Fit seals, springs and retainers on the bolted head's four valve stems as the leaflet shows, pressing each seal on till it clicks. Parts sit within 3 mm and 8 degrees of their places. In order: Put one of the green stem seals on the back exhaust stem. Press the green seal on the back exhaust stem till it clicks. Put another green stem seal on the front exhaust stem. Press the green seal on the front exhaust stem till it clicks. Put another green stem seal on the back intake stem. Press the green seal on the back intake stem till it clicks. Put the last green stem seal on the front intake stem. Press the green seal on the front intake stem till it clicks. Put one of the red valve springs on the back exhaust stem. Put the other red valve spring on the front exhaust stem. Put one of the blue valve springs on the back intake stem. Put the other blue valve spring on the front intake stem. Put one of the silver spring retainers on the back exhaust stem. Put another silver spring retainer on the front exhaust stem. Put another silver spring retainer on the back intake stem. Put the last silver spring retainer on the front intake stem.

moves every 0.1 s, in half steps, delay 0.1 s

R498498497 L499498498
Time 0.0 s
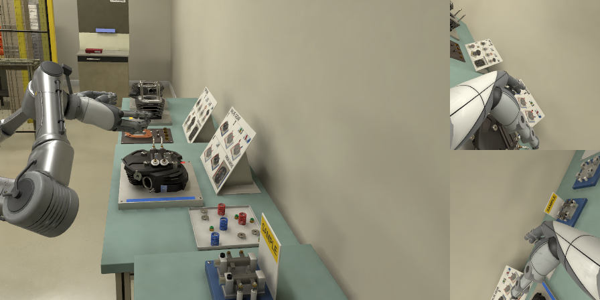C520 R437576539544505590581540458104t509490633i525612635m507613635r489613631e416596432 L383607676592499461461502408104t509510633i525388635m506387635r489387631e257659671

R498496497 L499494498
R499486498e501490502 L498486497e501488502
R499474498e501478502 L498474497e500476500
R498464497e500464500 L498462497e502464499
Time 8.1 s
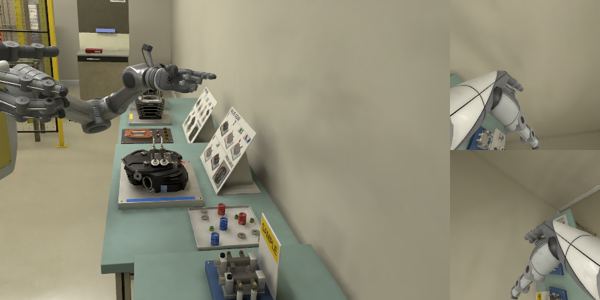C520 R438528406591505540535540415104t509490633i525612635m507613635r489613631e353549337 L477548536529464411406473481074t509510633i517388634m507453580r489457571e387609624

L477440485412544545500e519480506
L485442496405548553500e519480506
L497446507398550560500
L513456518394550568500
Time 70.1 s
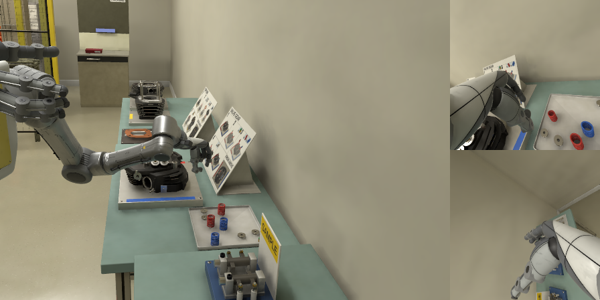C520 R438528406591505540535540415104t509490633i525612635m507613635r489613631e353549337 L489648604526596509442523422009t517467622i518431623m507453580r489457571e381645594

L580532433484506499500e570510457
L578536434483506497500e566510455
L577538435485506496500e561508454
L577544435485506496500e558506454
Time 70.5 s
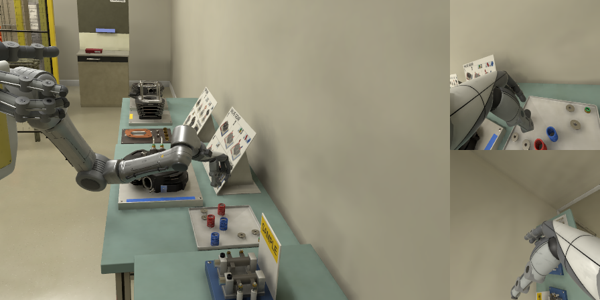C520 R438528406591505540535540415104t509490633i525612635m507613635r489613631e353548337 L506655590526596497439515422009t517467622i518431623m507453580r489457571e396647586

L576548438486506498500
L574554442486506498500
L571558445486506498500
L563564450488504496500
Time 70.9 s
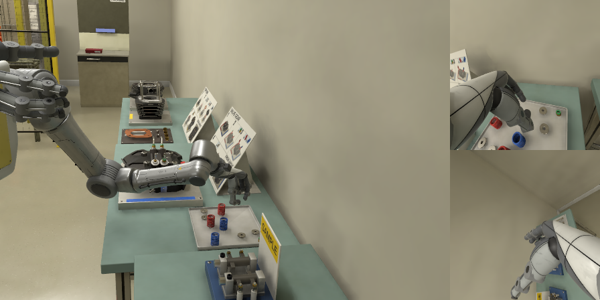C520 R438528406591505540535540415104t509490633i525612635m507613635r489613631e353548337 L522666577527595487436507424009t517467622i518431623m507453580r489457571e407647576

L553568457490504497500
L535564470493502497500
L518552484
L504536495
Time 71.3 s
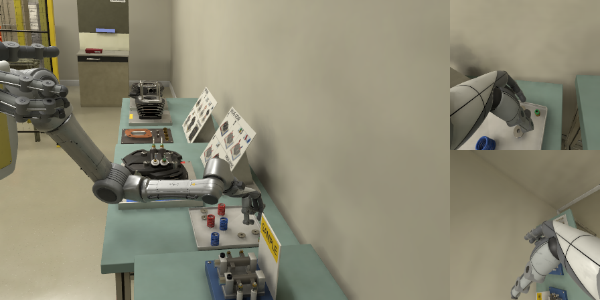C520 R438528405591505540535540415104t509490633i525612635m507613635r489613631e353548337 L533679569527594480434503425009t517467622i518431623m507453580r489457571e415647568

L497522500
L496508501499500498500
hold
hold
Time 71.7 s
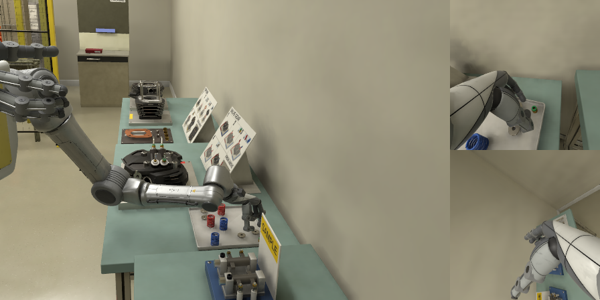C520 R438528406591505540535540415104t509490633i525612635m507613635r489613631e353548337 L533683569527594480434503425009t517467622i518431623m507453580r489457571e414648566

L508508497e510494500
L515518494
L520528493
L517532496
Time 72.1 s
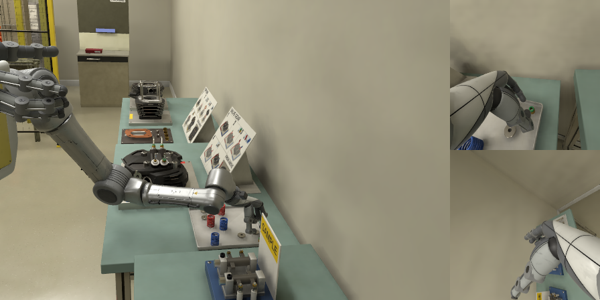C520 R438528406591505540535540415104t509490633i525612635m507613635r489613631e353548337 L535686568527594480434503425009t517467622i518431623m507453580r489457571e416648566

L510530497
L503522498
L499514498
L497508500
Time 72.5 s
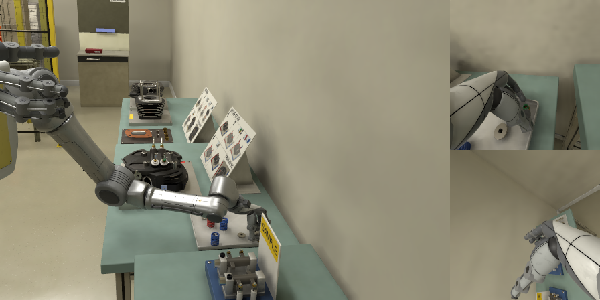C520 R438528406591505540535540415104t509490633i525612635m507613635r489613631e353548337 L538692567527594480434503425009t517467622i518431623m507453580r489457571e418647563

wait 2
Li500500501
L498498501t500497501i500502501
Lt501496500i501504500
Lt501495500i501505500
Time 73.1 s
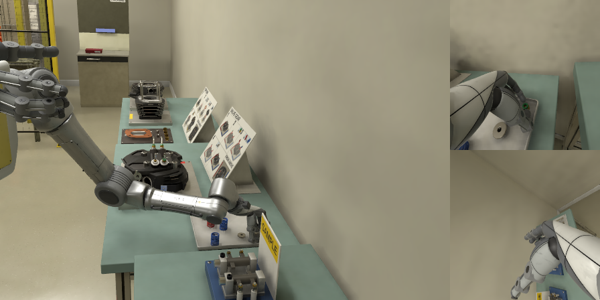C520 R438528406591505540535540415104t509490633i525612635m507613635r489613631e353548337 L538693567528594480434503425009t517467622i518431624m507453580r489457571e418647563

Lt501495500i501505500
Lt501495500i500505500
Lt500499500i500501500
Lt500498499i500503498m500500498r500500498
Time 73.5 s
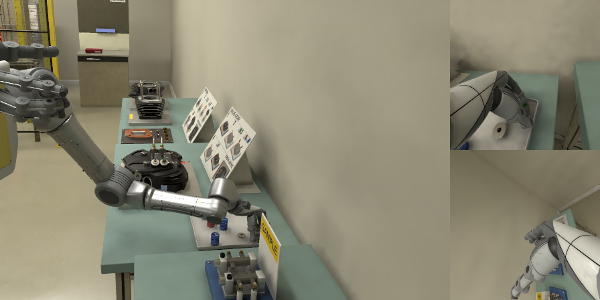C520 R438528406591505540535540415104t509490633i525612635m507613635r489613631e353548337 L538693567528594480434503425001t518462623i519435624m507453580r489457571e418647563

Lm500500497r500500497
Lt500496499i500504499m500500497r500500497
Lm500500497r500499497
Lm500500497
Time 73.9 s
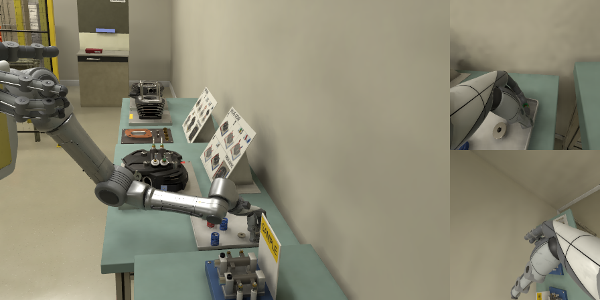C520 R438528406591505540535540415104t509490633i525612635m507613635r489613631e353548337 L538693567528594480434503425001t518462622i519436624m507453578r489456569e418647563

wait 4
L498500501
hold
hold
L500498500
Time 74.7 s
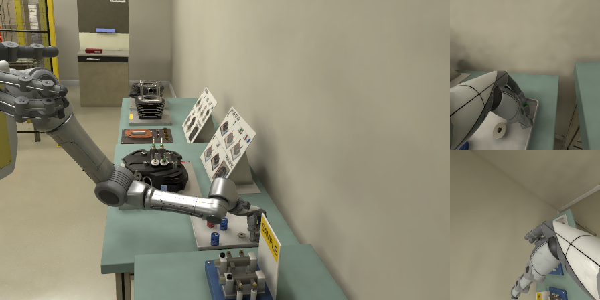C520 R438528405591505540535540415104t509490633i525612635m507613635r489613631e353548337 L538693567528594480434503425001t518462623i519436624m507453575r489455567e418647563

L498496501
L496494501500502500500
L493494500500506500500
L488494501500514500500
L484496502500520497500
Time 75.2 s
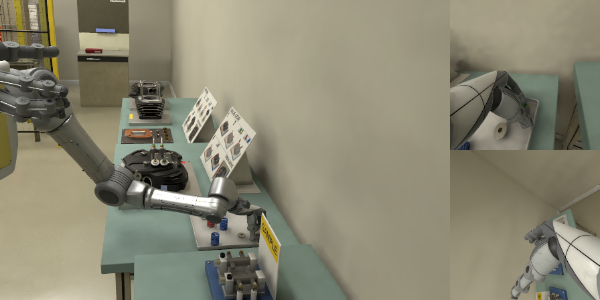C520 R438528406591505540535540415104t509490633i525612635m507613635r489613631e353548337 L537693567527594479433503426001t518462623i519436624m507453575r489455567e417647564

L480496502499526498500
L475498503500530500500
L478496503500528500500
L481500501500524500500
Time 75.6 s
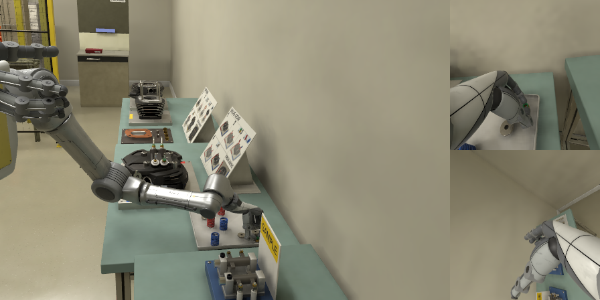C520 R438528406591505540535540416104t509490633i525612635m507613635r489613631e353548337 L534692568524594475421504438001t518462623i519436624m507453575r489455567e413647571

L486502500498518501500
L491502501497512500500
L494500502
L496500501500502500500t500497499
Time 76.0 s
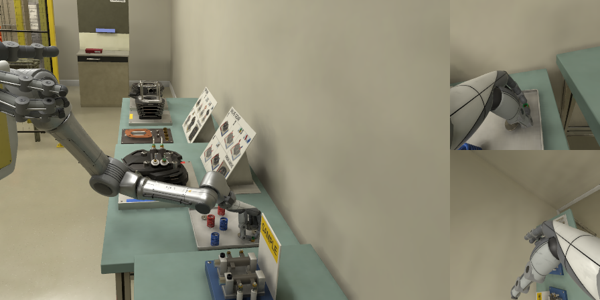C520 R438528406591505540535540415104t509490633i525612635m507613635r489613631e353548337 L531693568520594472414503449001t518462623i519436624m507453575r489455567e410646577

Lt500499500i500501500
Lt500501500i500499500
hold
Lt500501500i500499500
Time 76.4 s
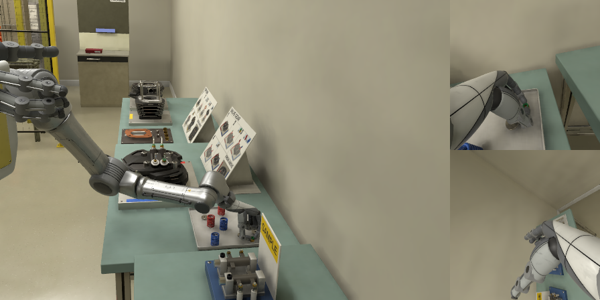C520 R438528406591505540535540415104t509490633i525612635m507613635r489613631e353548337 L531693568520594472413503450002t518462623i518436625m507453575r489455567e410646577

Lt500502500i500499500
L498498501t499504500i499497500
Lt499506500i499495500m500500502r500500501
Lt499504500r500501503
Li500499499m500500502r500501504
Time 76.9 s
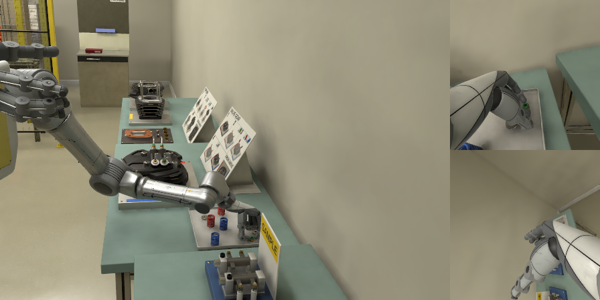C520 R438528406591505540535540415104t509490633i525612635m507613635r489613631e353548337 L531693568520594472413503450008t517466623i518432624m507453575r489455567e410646577

Lm500500502
Lm500500502r500500502
Lt500499500m500500502
Lm500500502
Lm500499502
hold
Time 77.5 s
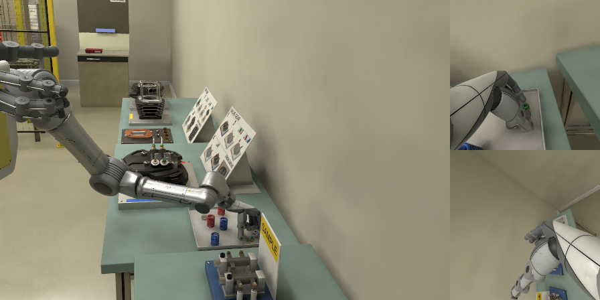C520 R438528406591505540535540415104t509490633i525612635m507613635r489613631e353548337 L531693568520594472413503450010t517468623i518431624m507454579r489456571e410646577

L499500498
L498502497
L498504497
hold
hold
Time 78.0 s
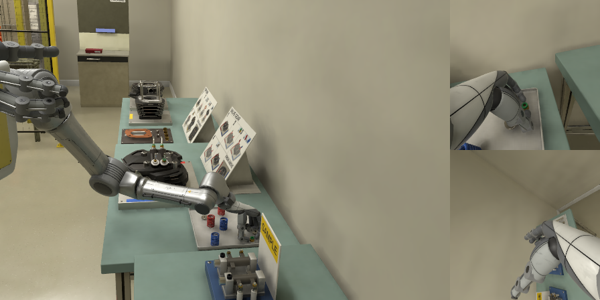C520 R438528406591505540535540415104t509490633i525612635m507613635r489613631e353548337 L531694567520594472413503450010t517468623i518431624m507453580r489456571e410646577

Lt500497500i500502500
Lt501494500i501505500
hold
Lt501494500i500505500
Lt500498499i500501499
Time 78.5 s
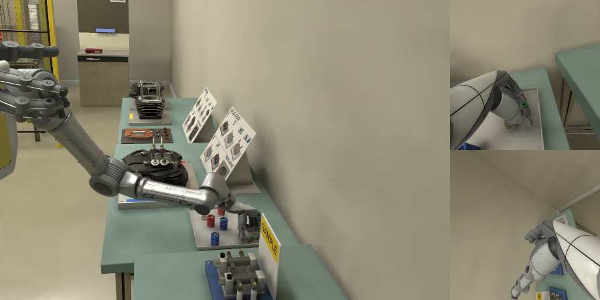C520 R438528406591505540535540415104t509490633i525612635m507613635r489613631e353548337 L531694567520594472413503450004t517463623i519434624m507453580r489456571e410646577

Lt500497498i500503498m500500498r500500498
Lm500500497r500500497
Lt500496499i500504499m500500496r500500497
Lm500500497r500500497
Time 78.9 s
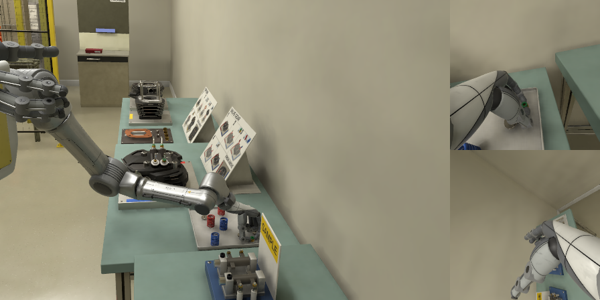C520 R438528406591505540535540415104t509490633i525612635m507613635r489613631e353548337 L531694567520594472413503450003t518462622i518434623m507453578r489456569e410646577

hold
hold
L498482501
L497464502
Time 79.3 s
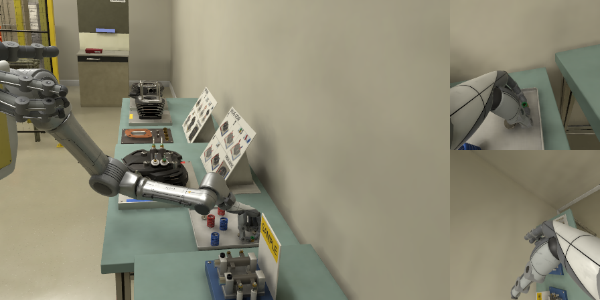C520 R438528406591505540535540415104t509490633i525612635m507613635r489613631e353548337 L531694567520594472413503450003t518462622i518434624m507453575r489456567e410646577

L484440509502498499500
L470424519504498499500e482488537
L452416532507496500500e469486549
L434416542511494502500
